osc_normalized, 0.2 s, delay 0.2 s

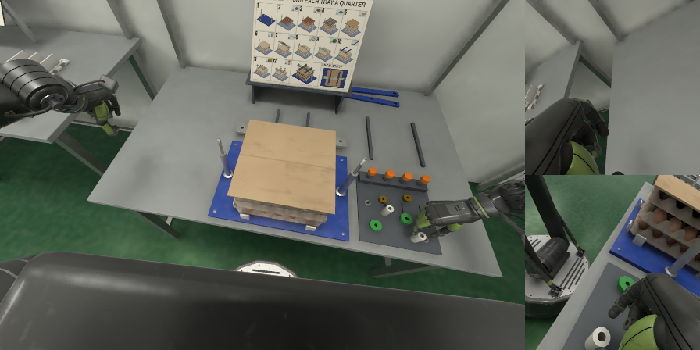R 304 -468 786, -22 3 -98, 8 100 1, 23, tips 15 20 125, 15 72 125, 6 43 74, -10 40 66, -22 39 60. L 460 447 994, 0 1 -100, -94 -34 0, 28, tips 16 -17 106, 16 -76 107, 6 -44 75, -10 -40 67, -21 -39 60. Base. Camera 89 7 1414, 50 5 -86, 10 -99 0

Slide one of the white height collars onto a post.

[-0.002, 0.000, 0.001, 0.000, 0.000, 0.000, 0.53, 0.000, 0.000, 0.000, 0.000, 0.000, 0.000, 0.000, 0.000, 0.000, 0.000, 0.000, 0.000, 0.000, 0.000, 0.000, 0.000, 0.000, 0.000, 0.000, 0.000, 0.000, 0.43, 0.000, 0.000, 0.000, 0.000, 0.000, 0.000, 0.000, 0.000, 0.000, 0.000, 0.000, 0.000, 0.000, 0.000, 0.000, 0.000, 0.000, 0.000]
